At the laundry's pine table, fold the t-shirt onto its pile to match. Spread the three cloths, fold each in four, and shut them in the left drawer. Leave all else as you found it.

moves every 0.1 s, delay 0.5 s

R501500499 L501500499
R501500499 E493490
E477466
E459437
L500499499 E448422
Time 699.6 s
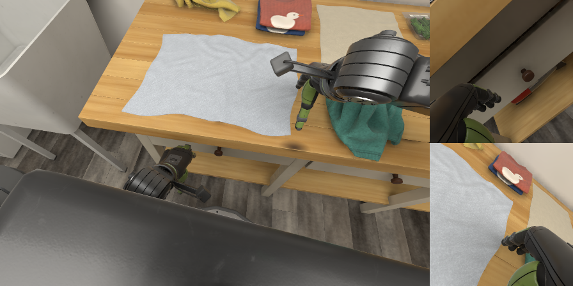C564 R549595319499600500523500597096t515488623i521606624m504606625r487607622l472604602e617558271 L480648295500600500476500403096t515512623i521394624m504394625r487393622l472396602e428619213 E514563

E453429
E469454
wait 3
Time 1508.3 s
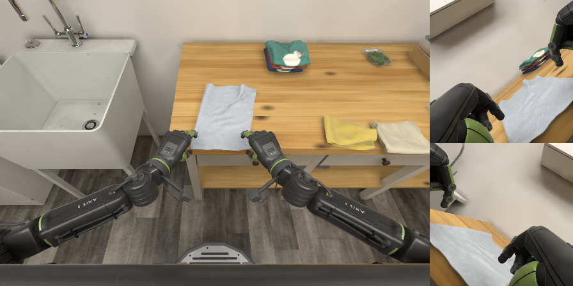C557 R525638335474577558468436570025t515520624i515574625m506544574r490540566l478540559e609611246 L484638336526577558469564430025t515481624i515426625m507456574r490460566l478461559e397611252 E500556

R501504500
hold
hold
hold
L501500499
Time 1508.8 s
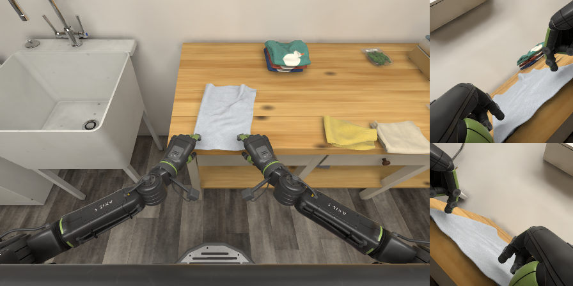C557 R523647339474577559468436570025t515520624i515574625m506544574r490540566l478540559e604615245 L486647339526577559469564430025t515481624i515426625m507456574r490460566l478461559e402616250 E500556

hold
R502499500
L501499499
R502500499
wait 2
R501501499 L501500499
R501502499 L501501499
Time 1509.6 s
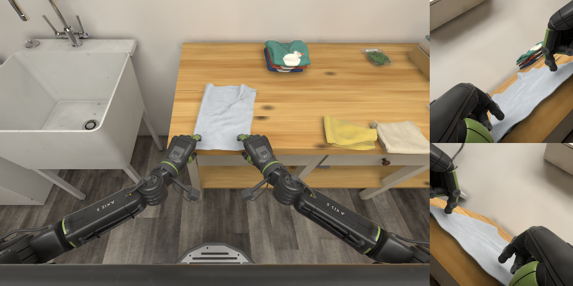C557 R523648340474577559469436570025t515520624i515574625m506544574r490540566l478540559e603616245 L486648339526577559469564430025t515481624i515426625m507456574r490460566l478461559e403616250 E500556

R501503499 L501503499
R501504499 L501504499
R501505498 L501505499
R501505498 L501504499
R501504499 L501503499
L501502499
R501501499
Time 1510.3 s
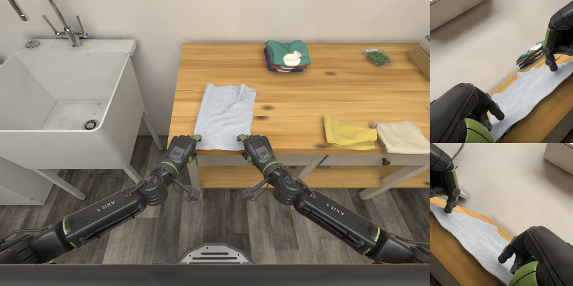C557 R523649340474577559469436570025t515520624i515574625m506544574r490540566l478540559e603616245 L486649339526577559469564430025t515481624i515426625m507456574r490460566l478461559e403617250 E500556

hold
hold
hold
L501500498
R501500498 L501500497
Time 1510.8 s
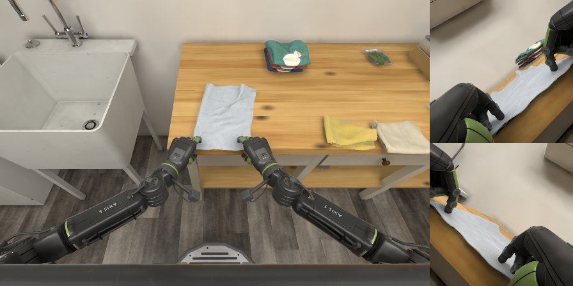C557 R523651340474577559469436570025t515520624i515574625m506544574r490540566l478540559e602617244 L486651340526577559469564430025t515481624i515426625m507456574r490460566l478461559e404618249 E500556

R501500496 L501499496
R501500495 L501499494
R501500495 L501499493
R501500494 L501500493
R501500494 L501500494e496497501
R501500495 L501500494e496497502
R501500497 L501499496e498499501
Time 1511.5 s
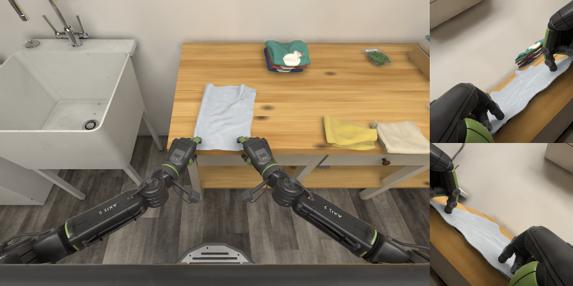C557 R523651339474577559469436570025t515520624i515574625m506544574r490540566l478540559e602617243 L486651339526577559469564430025t515481624i515425625m507456574r490460566l478461559e404618249 E500556

R501500497 L501500497
L501499498
hold
Li500501500
hold
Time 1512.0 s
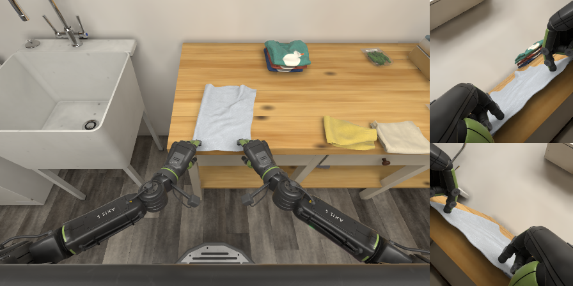C557 R523651337474577559469436570025t515520624i515574625m506544574r490540566l478540559e602617242 L486651336526576559469564430025t515481624i515425625m507456574r490460566l478461559e403617247 E500556

hold
R501499499 L501499499
R501498499 L501497499
R502497499 L501496499
R502497499 L501497499
R501498499 L501498499
hold
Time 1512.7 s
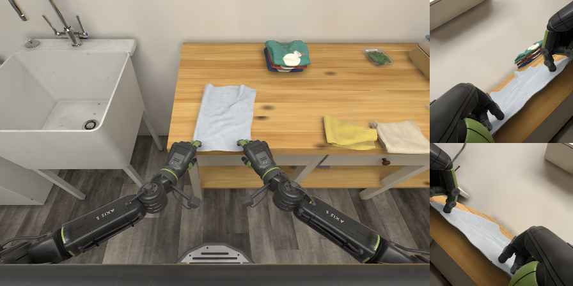C557 R523651337474577559469436570025t515520624i515574625m506544574r490540566l478540559e602617241 L486651335526577559469564430025t515481624i515425625m507456574r490460566l478461559e403617247 E500556

hold
hold
R501500500 L501499500
R501500502 L501499503
R501499504 L502499506
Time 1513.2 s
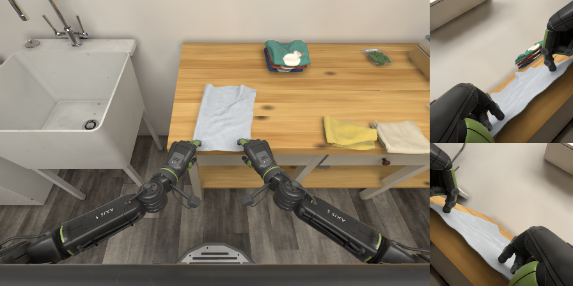C557 R523649337474577559469436570025t515520624i515574625m506544574r490540566l478540559e603617242 L486649335526577559469564430025t515481624i515426625m507456574r490460566l478461559e403617247 E500556

R501499505 L502499507
R501498506 L501498507
R500497505 L501496506
R500496503 L501495504
R501496501 L501495502
R501494500 L501493501
R501492500 L501491500
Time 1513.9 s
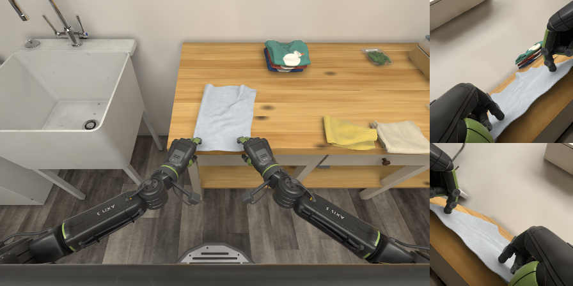C557 R523649338474577559469436570025t515520624i515574625m506544574r490540566l478540559e602617243 L486649338526577559469564430025t515481624i515426625m507456574r490460566l478461559e403617249 E500556

R501491499 L501491499
R502491499 L501491499
R501493499 L501493499
R501495499 L501495499
hold
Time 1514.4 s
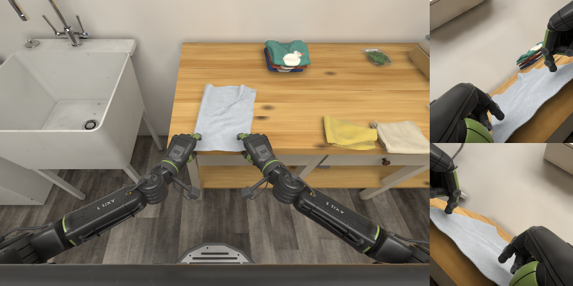C557 R523647341474577559469436570025t515520624i515574625m506544574r490540566l478540559e603616246 L486647340526577559469564430025t515481624i515426625m507456574r490460566l478461559e403616251 E500556

hold
hold
hold
Rt500505500i500495500 Lt500495500i500505500
R502501498 L501500498
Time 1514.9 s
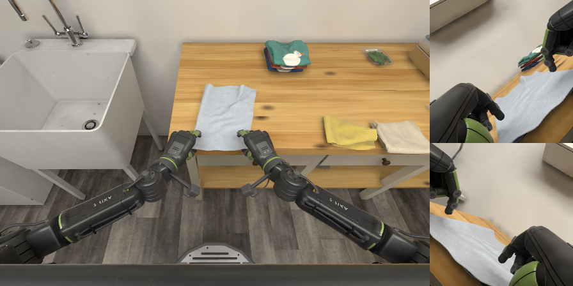C557 R523643341474577559469436570025t515520624i515574625m506544574r490540566l478540559e605614248 L486643340526577559469564430025t515481624i515426625m507456574r490460566l478461559e402615253 E500556

R502502497t500505500i500495500 L500501497i500505500
R502502497t500504500i500495500 L500501497t500496500i500505500
R502501497t500503500i500495500 L500501497i500505500
R502501497t500503500i500495500 Lt500496500i500505500
R502501497t500503500i500495500 L500500497t500496500i500505500
R502501497t500504500i500495500 L500501497t500496500i500505500
R502501497t500504500i500494500 L500501497t500496500i501505500
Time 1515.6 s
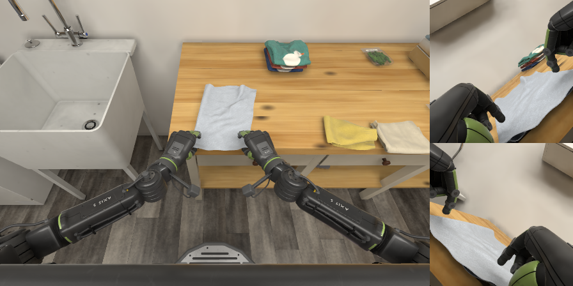C557 R523643340474577558469436570018t515524624i515570625m506544574r490540566l478540559e605614247 L486643340526577559469564430018t515476624i515430625m507456574r490460566l478461559e401615252 E500556

R502501497t500504500i501494500 L500501497t500496500i501505500
R502501497t500504500i501494500 L500501497t500496500i501505500
R502501497t500504500i501494500 L500501497t500496500i500505500
R502501497t500504500i501494499e499500505 Lt499496500i500505500
R501501497t500504500i501494499e499500505 L500500498t500496500i501505500
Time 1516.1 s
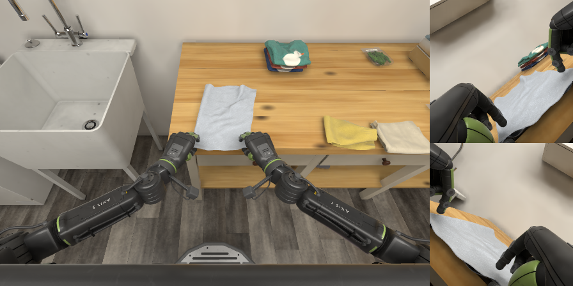C557 R523644339474577559469436570009t515529624i516562626m506544574r490540566l478540559e605614246 L485644339526577559469564430009t515471624i515438626m507456574r490460566l478461559e401615251 E500556

R501501498t500504500i501495499e497500505 Lt500495500i501506499
Rt499505500 L501500498t500495500i501506498
Rt499506500i500496499 Lt500494499
Rt500507500 Lt500495499i500502499
Rt500506498 Lt501491497i501508497m500500499r500500499
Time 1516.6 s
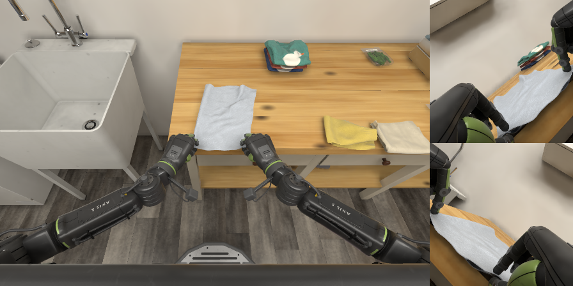C557 R524645338474577559469436570000t515535624i517553626m506544574r490540566l478540559e605614245 L485645338526577559469564430000t515465624i516446626m507456574r490460566l478461559e401615250 E500556

Rt502513495i502489496m500500498r500500499l501500499 Lt502485495i503515495m500500497r500500497l501500497
Rt502519493i503482493m500500497r500500497l501500497 Lt502481492i503520492
Rt502523492i503481492m500500497 Lm500500497r500500497
Rt502524492i503481492m500500497r500500497l500500498 Li501519492m500500497r500500497l501499498
Rm500500497r500500497l500500498 Lt501480493m500500497l501499498
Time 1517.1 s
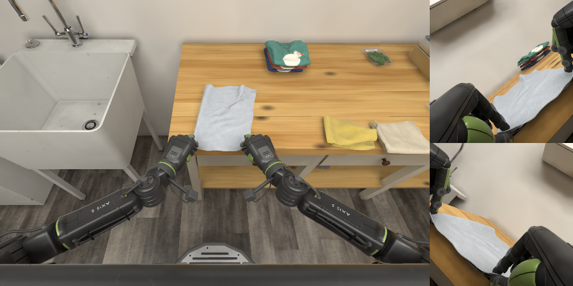C557 R524645338474577559469436570000t514537626i517552626m506544574r490540566l478540559e605614245 L485645338526577559469564430000t515462625i516447626m507456574r490460566l478461559e401615250 E500556

Rt502524491m500500497l500501498 Lm500500497r500500497l500500498
Rm500500497r500500497l501501498 Lm500500497l500500498
Ri504480491m500500497l500501498 Lm500500497r499500497l500500498
Rm500500497r500501497l500501498 Lt503479492m500500497l500499498
R501498498m500500497l500500498 L501498499m500500497r500499498
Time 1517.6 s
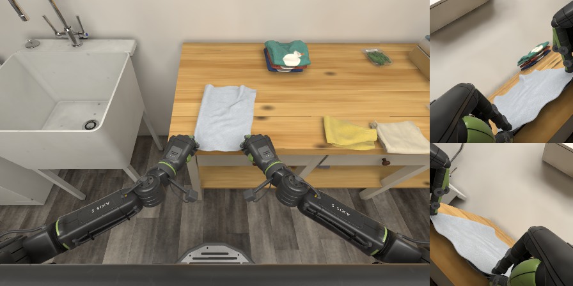C557 R524645338474577559469436570000t515537626i517550625m506544570r490540562l479540556e605614245 L485645338526577559469564430000t515463625i518449626m507456570r491460561l479460555e401615250 E500556

R501496498l500501498 L501495499m500499498l500499499
R501492499499500500500m500501498r499501499 L501491499499500501500m500499498r500499499l500499499
R501489498 L501489498r499499499
R501487497498500499500r500501499 L502486498498500501500r499499499
R502486497r500501499 L502485497498500501500r500498499e492490512
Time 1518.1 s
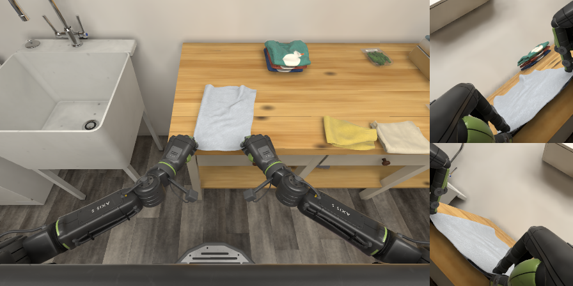C557 R524645338474577559469436570000t514538625i517551625m506544565r490540559l479541553e605614245 L485645338526577559469564430000t514462625i517449625m507456565r490460558l479460553e401615250 E500556

R502484497498500499500 L502483497498500501500e492490512
R501484496r500501499 L501484496e493491510
R501484496498500499500 L501484496498500501500
R502484496 L502484496498500501500
R502484496498499499500 L502484496498500501500
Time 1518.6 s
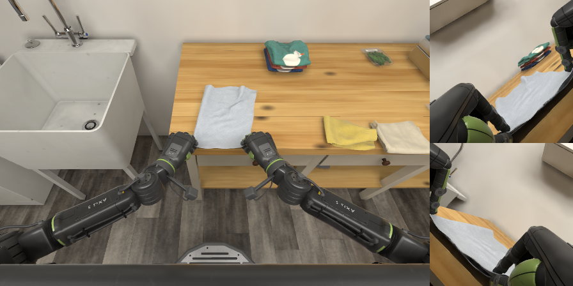C557 R524641338474578557468437571000t514538625i517551625m506545563r490542557l478542551e608612247 L485641337525578557469563429000t514462625i517449625m507455562r490459556l478459551e399613252 E500556

R501485495497499499500 L502484496498500501500
R501485495497500499500 L502484495497500501500
R502485495497500499500 L502484495497500502500
R502484495496500499500e501490516 L502484495497500502500
R502484494496500498500e501490517 L503484494496500502500
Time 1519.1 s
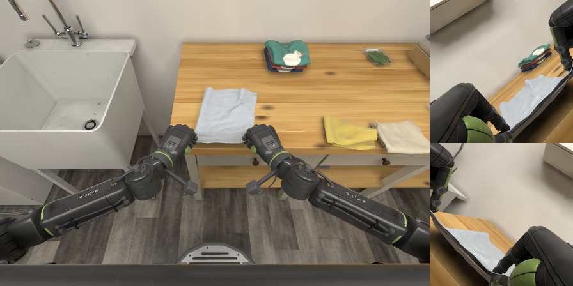C557 R524632336476580555467440573000t514538625i517551625m506545563r490543556l478542551e612607252 L485632336524580555468560426000t514462625i517449625m507455562r490457556l478458551e396609257 E500556

R501485493496500498500e499492515 L503484494496500502500
R501485493497500499500e498494514 L502485494496500502500
R502485493497500499500 L502484493496500501500
R502486493496500498500 L503485492496500501500
R502485492496500498500 L503485492497500502500
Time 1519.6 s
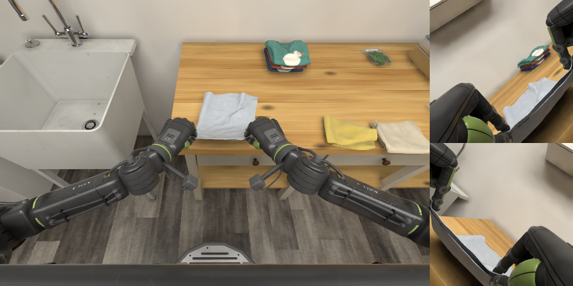C557 R524624334477584550465445576000t514538625i517551625m506545563r490543556l478542551e615601257 L485624334522584550466555424000t514462625i517449625m507455562r490457556l478458551e395605262 E500556

R502485492497500499500 L503485492497500502500
R502487493497500499500 L502486492497500502500
R502489493497500499500 L502488493497500501500
R502491495498500499500 L502492495498500501500
R501494496499500499500 L502494496499500501500
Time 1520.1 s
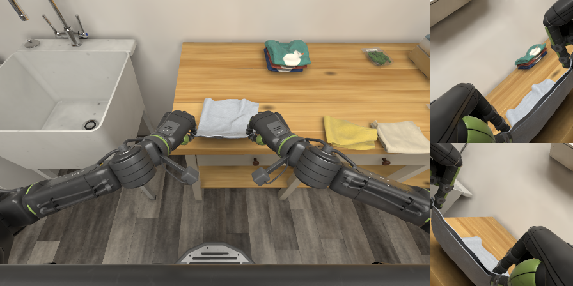C557 R525616331480588544464452580000t514538625i517551625m506545563r490543556l478542551e616596262 L486616330520588544465548419000t514462625i517449625m507455562r490457556l478458551e396602268 E500556

R501497497 L502497497499500501500
hold
hold
hold
hold
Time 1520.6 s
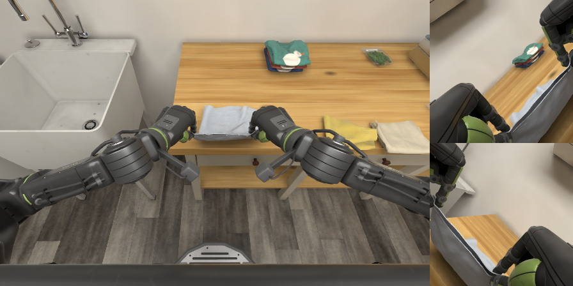C557 R525610327482590539463457582000t514538625i517551625m506545563r490543556l478542551e617593265 L486610327517590539464543417000t514462625i517449625m507455562r490457556l478458551e397600273 E500556

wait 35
R502498499499500500500 L502498499499500500500
R502496499497500499500 L502496499498500501500
R501493499496500498500 L502493499496500502500
R501491500495501498500 L502492499494500503500
R501490500493501497500 L503490500493500503500
R502489499492500497500 L503488499493500503500
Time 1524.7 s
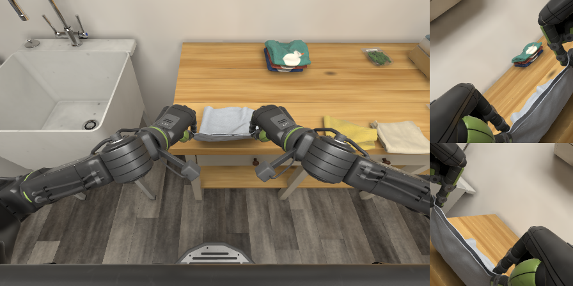C557 R525609327483591538462458582000t514538625i517551625m506545563r490543556l478542551e616593266 L486609327517591538464542417000t514462625i517449625m507455562r490457556l478458551e398600273 E500556

R502488499492500497500 L502487499493500503500e504485515
R502487499492500496500 L503487498492500504500e504485516
R501489499493500497500 L503489499493500504500
R501491499495500498500 L502491499494500503500
R501493499496500498500 L502493499496500502500
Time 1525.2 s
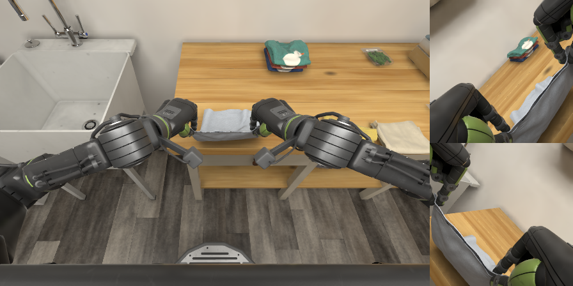C557 R525605327487595529461468586000t514538625i517551625m506545563r490543556l478542551e615590271 L487605327513595529462532413000t514462625i517449625m507455562r490457556l478458551e401597279 E500556

R501495499 L502495499497500501500
R501498499499500499500
L501499498
hold
hold
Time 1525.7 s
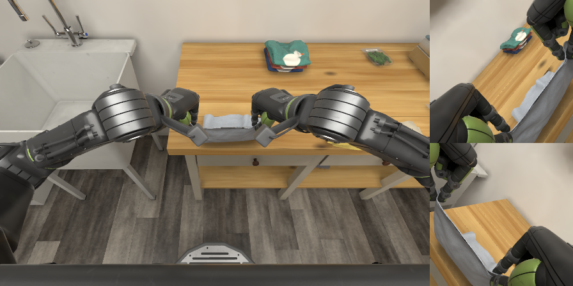C557 R525600326492598518460481589000t514538625i517551625m506545563r490543556l478542551e611586279 L487600326507598518461519410000t514462625i517449625m507455562r490457556l478458551e405591288 E500556

hold
hold
hold
hold
hold
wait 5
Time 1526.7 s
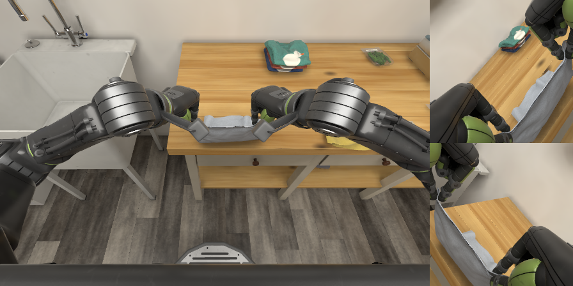C557 R525599326493598516460483590000t514538625i517551625m506545563r490543556l478542551e610585281 L487599326507599516461517410000t514462625i517449625m507455562r490457556l478458551e406590289 E500556

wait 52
R502502499 L502502499
R502506500499500500500 L502506500499500501500
R502510501498500500500 L502510501
R502513502498500499500 L503513502498500501500
R503516503498500499500 L503516503498500501500
R503518505497500499500 L503517505497500501500
R503517506497500499500 L503516506497500501500
R503515507498500499500 L503515507497500501500
R503513508497500499500 L503513508497500502500
R503511508496500499500 L504511508497500502500
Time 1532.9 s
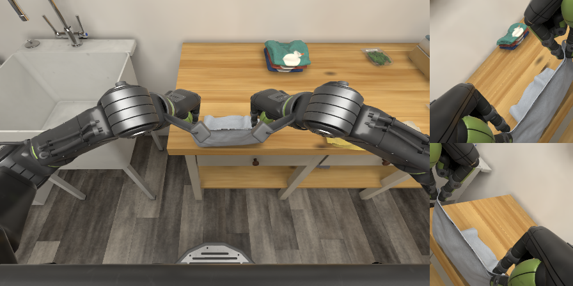C557 R526603327494599514459485590000t514538625i517551625m506545563r490543556l478542551e610586280 L487603327506599514461515409000t514462625i517449625m507455562r490457556l478458551e406591288 E500556

R504509510495500499500 L504509510496500501500
R504507512495500499500 L504508512494500500500
R504506514494500499500e491496513 L504506515494501501500
R505506515494500500500 L505505516494501501500
R505505517494501500500 L505505517494500501500
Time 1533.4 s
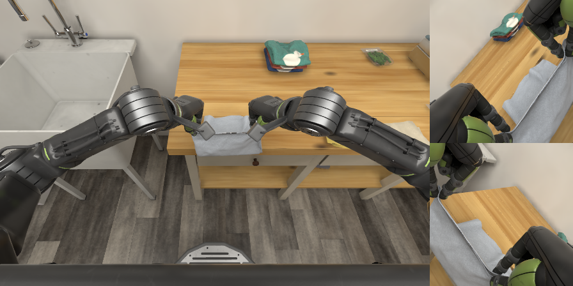C557 R527612331496600508459491591000t514538625i517551625m506545563r490543556l478542551e610589279 L488612331504600508460509409000t514462625i517449625m507455562r490457556l478458551e407594287 E500556

R505505517493501499500 L505505518493500501500
R505505517493500499500 L505505519493501501500
R505506517494500499500 L505505518494501501500
R505506517494500499500 L504506517495500501500
R504507515494500499500 L504507515494500500500
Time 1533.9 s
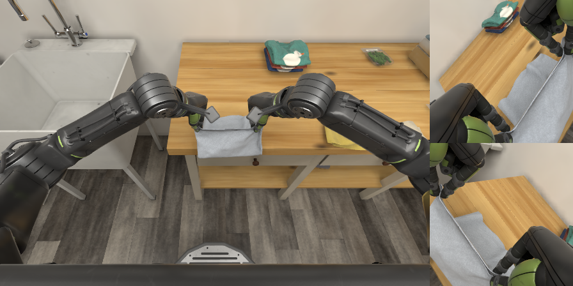C557 R528616338498600498459501591000t514538625i517551625m506545563r490543556l478542551e608587282 L490616338502600498459499409000t514462625i517449625m507455562r490457556l478458551e411593290 E500556

R504508514496501500500 L504508515495500500500
R504508514497501500500 L504508514497500500500
R504509513497500500500 L504509513497500500500
R504510513497500500500 L504510513497500500500
R504511513497500500500 L503511513497500500500
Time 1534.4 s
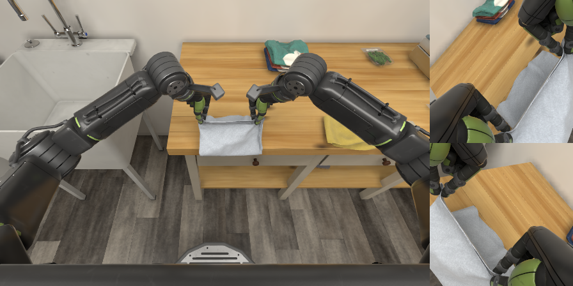C557 R530619347500599485460514590000t514538625i517551625m506545563r490543556l478542551e602586288 L492619347500599485459487410000t514462625i517449625m507455562r490457556l478458551e418591295 E500556

R504511512497501501500 L503511513497501500500
R504511512497501501500 L503511513497501501500
R504512512497500500500 L504511512498500500500
R503512511497500500500 L504513511498500500500
R503512511497501500500 L503513511497500500500
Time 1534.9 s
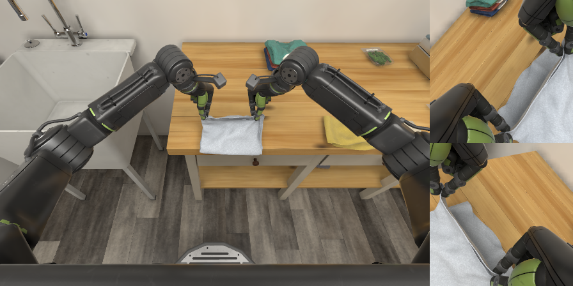C557 R532624355500597478460521589000t514538625i517551625m506545563r490543556l478542551e598586291 L493624355500597477459479411000t514462625i517449625m507455562r490457556l478458551e424590298 E500556

R503512511497501500500 L503512511496500501500
R504513510496501500500 L503512511496499501500
R504514509496501500500 L503513511496499500500
R503514509496502499500 L503514509496499500500
R502512508496502499500 L503512507496499501500
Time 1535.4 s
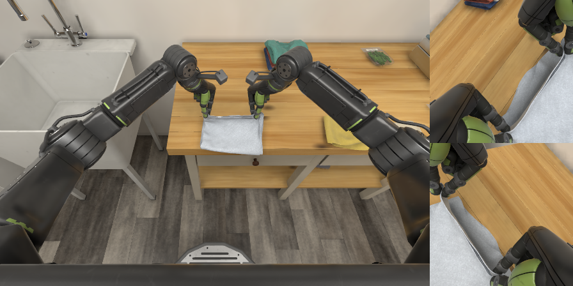C557 R533631362499596471461526588000t514538625i517551625m506545563r490543556l478542551e592587294 L495631363500596472458474413000t514462625i517449625m507455562r490457556l478458551e431589300 E500556

R502510506496501500500 L502510506496499501500
R502507503497501500500 L502507503497499501500
R502504501 L501504500
R502502499 L501501498
R501500498
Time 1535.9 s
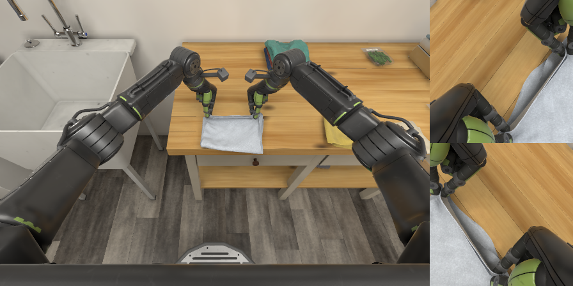C557 R534639369499593463463534587000t514538625i517550625m506545563r490543556l478542551e583586299 L496639369499593463459466415000t514462625i517449625m507455562r490457556l478458551e443586303 E500556

hold
hold
hold
R500500499499500500500 L500499498499500500500
R500500500498500500500 L499500499498500500500
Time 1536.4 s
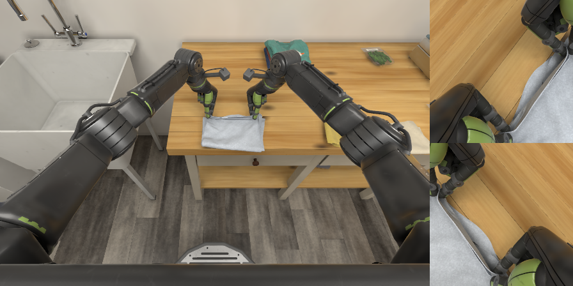C557 R535642371499591460464537586000t514538625i517550625m506545563r490543556l478542551e579586300 L496642371499591459460462416000t514462625i517449625m507455562r490457556l478458551e448584304 E500556

R499500501 L499500500
R499500501499500500500 L498500499499500500500
R499500500499500500500 L498499498498500500500
R500500499498500500500 L499499498
hold
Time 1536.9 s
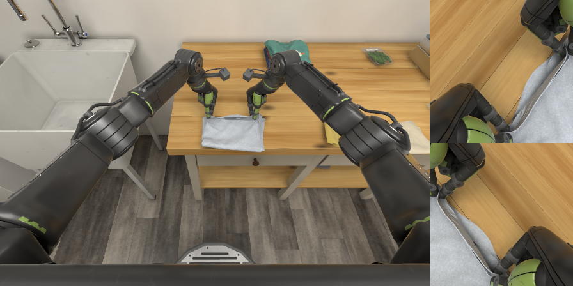C557 R535642371499591459464538585000t514538625i517550625m506545563r490543556l478542551e579586300 L496642372499591459460462417000t514462625i517449625m507455562r490457556l478458551e448584305 E500556

R501499498
L500498496
hold
hold
Ri504480491
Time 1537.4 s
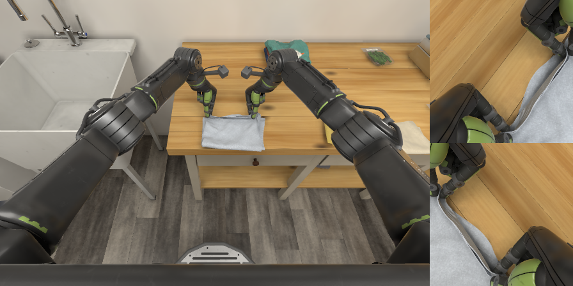C557 R534643372499590456465541584000t514538625i517550625m506545563r490543556l478542551e575584302 L495643373499590456460459418000t514462625i517449625m507455562r490457556l478458551e452581305 E500556

Rt502515495i502488495m500499503r500499502l500499501 Lt503486495i502511495m500501503r500501502l500501501
Rt502502498i500502499m500498507r500498507l501499503 Lt502499498i500497499m500502507r500501503l500501503
Rt501492499i498513500m500499507r500498506l501498507 Lt502508500i499488500m500499508r500502508l501502507
Rt502490499i499513500m500500506l500499504 Lt502510500i499488500m500500509r500501505
Rt501491500i499512500m500500502r500500502 Li498489500
Rt500496500i499504500m500500502r500500502l500500502 Lt500503500i499496500r500500502l500500502
Rm500500502
Ri500499500r500500502 Lr500500502
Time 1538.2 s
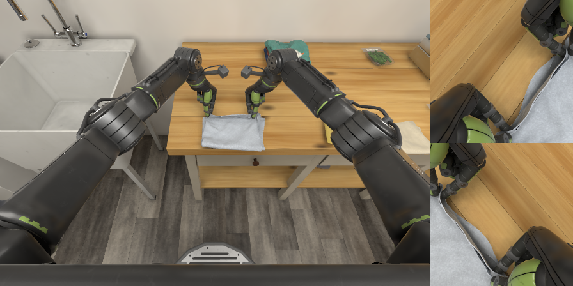C557 R534643372499590456465541584000t514538625i516553625m506543568r490541560l479541553e575584302 L495643373499590456460459418000t514462624i517446625m507457567r490458558l478460553e453580305 E500556

Rt500501500m500500502r500500502l500500501 Lr500500502
hold
Rl500499501
hold
hold
hold
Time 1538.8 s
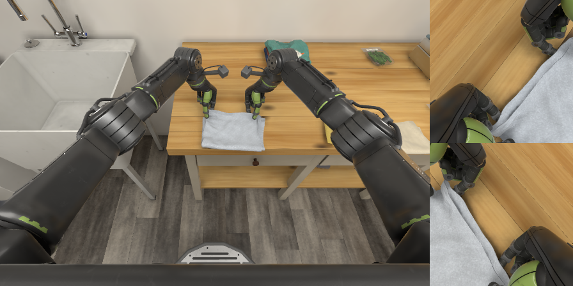C557 R534643372499590456465541584011t515529624i515565625m507543573r490541565l478540558e575584302 L495643373499590456460459418010t515471624i515435625m507456575r490459565l479461559e453580305 E500556

hold
L500498495
hold
R500498497
hold
R501499497
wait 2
R501499499503500501500 L500498498502500500500e503493502
R502499502505500500500 L500498501505500500500e498495502
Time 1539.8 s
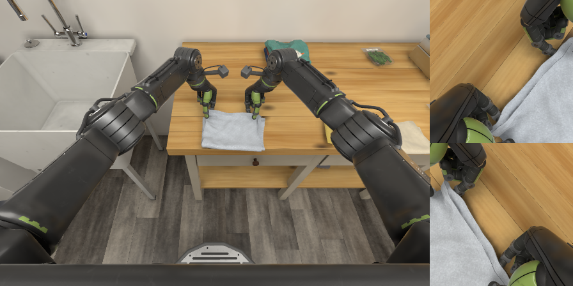C557 R534642372499590456464541584009t515530624i515564625m507543574r490541566l478539559e575584302 L495643373499590456460459418010t515471624i515435625m507456575r490459566l479461559e452581305 E500556

R502499505508500500500 L500497504509499500500e493501501
R501498507511500500500 L501497506511499500500e491504499
R502497507514500500500 L500496506513500500500
R504494506515501500500 L500493505515500500500
R506483504514501500500 L498483504515500500500
R507473503514500500500e515495496 L495473503514500499500
R509474500512500501500e516495495 L493473500511500499500
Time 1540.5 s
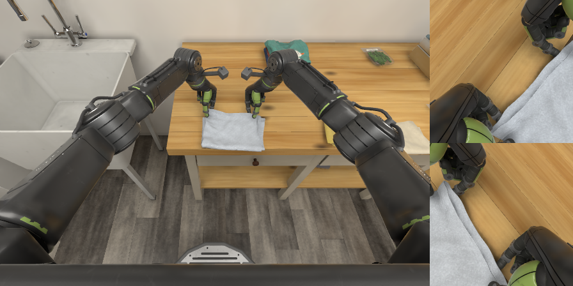C557 R534643374499593462464535587009t515530624i515564625m507543574r490541566l478539559e577585301 L495643375499593462460465415010t515471624i515435625m507456575r490459566l479461559e449581305 E500556

R510480497510501503500 L492477498508501499500
R511486494508501504500 L492481497506502499500
R511488492507502505500 L491483496505503498500
R511489490507502505500 L490484494504503498500
R511490488507502506500 L488484493504503498500
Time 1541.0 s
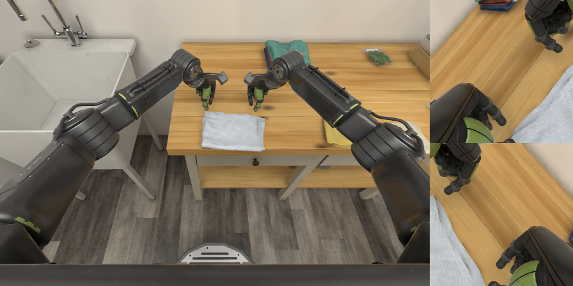C557 R536636379500599487465512593009t515530624i515564625m507543574r490541566l478539559e587587297 L494637380500599487460488409010t515471624i515435625m507456575r490459566l479461559e436584303 E500556

R511490485507502506500 L488484492504503498500
R512491483507502505500 L487485491504503498500
R513492481507501505500 L487486489504503499500
R513493478507501506500 L486487488504503499500
R513494475507502506500 L485488486504502498500
